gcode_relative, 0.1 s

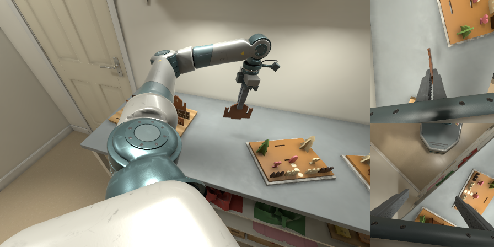R 601 -25 300, 0 0 -100, 0 100 0, 128. L 530 528 176, -1 0 -100, -40 -92 0, 5. Base. Head 69 43. Camera 86 80 604, 26 68 -68, 93 -36 0

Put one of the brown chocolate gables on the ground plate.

T2 G91 G1 X15.2 Y-18.1 Z-3.6 A-0.1 B-0.1 C0.9 S0.0
